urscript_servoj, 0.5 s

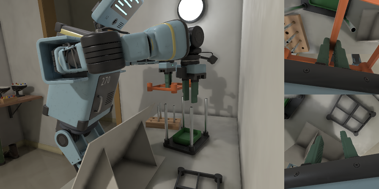R joints 112 43 -83 95 -88 97 17, 520 -229 1031, 0 1 -100, 59 -81 -1, 36. L joints 108 23 -78 110 -88 100 -117, 412 54 1035, -1 -2 -100, -40 -92 2, 11. Torso joints 454. Base. Camera 517 -867 1176, -26 95 -19, 97 25 -6
servoj([1.9480, 0.7444, -1.4507, 1.6652, -1.5427, 1.6957, 0.2936]) # right
rq_move(172) # right
servoj([1.8918, 0.4058, -1.3654, 1.9127, -1.5296, 1.7467, -2.0473]) # left
rq_move(230) # left
set_torso([0.454])
set_base([0.000, 0.000, 0.0000])

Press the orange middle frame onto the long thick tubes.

servoj([1.9646, 0.3734, -1.4068, 1.7835, -1.4987, 1.7190, -2.1411]) # left
rq_move(255) # left
